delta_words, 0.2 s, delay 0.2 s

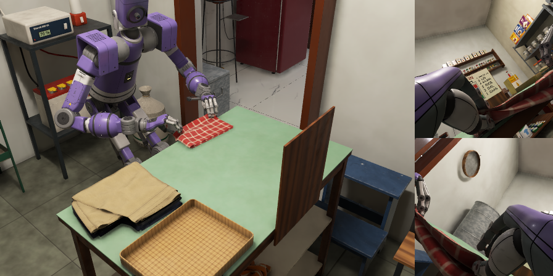R -149 940 1528, 82 57 -9, 57 -82 -6, 17, tips 15 31 124, 21 63 125, 4 62 126, -12 63 122. L -1 946 1671, 21 57 -79, -13 82 55, 0, tips 17 -39 126, 22 -54 126, 8 -53 127, -12 -43 119. Base. Camera 1766, -1 54 84, 100 2 0

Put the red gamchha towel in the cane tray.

R left 7 up 1 away 4 open 14t500490500i500510500m500510500r500509500 Lt503461479i497523489m497515492r500501499 B500500500
